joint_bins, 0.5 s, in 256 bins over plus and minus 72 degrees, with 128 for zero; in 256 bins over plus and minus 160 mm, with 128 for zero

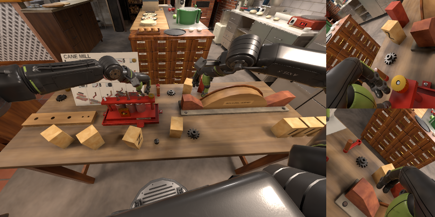R joints 123 70 -107 127 -104 74 -121, 437 -268 1005, 0 0 -100, 100 0 0, 56, tips 15 11 124, 24 83 126, 6 82 125, -10 40 66, -21 39 59. L joints 103 23 -106 88 93 -37 13, 549 -33 940, 7 -8 -99, -58 81 -11, 10, tips 15 -27 124, 24 -51 125, 6 -52 125, -10 -40 66, -21 -39 60. Torso joints 353. Base. Camera 98 -20 1318, 64 -15 -76, -23 -97 0

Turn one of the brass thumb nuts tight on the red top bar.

128 128 128 128 128 128 128 149 128 128 128 128 128 128 128 128 128 128 128 128 128 128 128 128 128 128 128 128 128 129 0 128 122 129 128 129 128 128 129 128 128 128 128 128 128 128 128 128 128 128
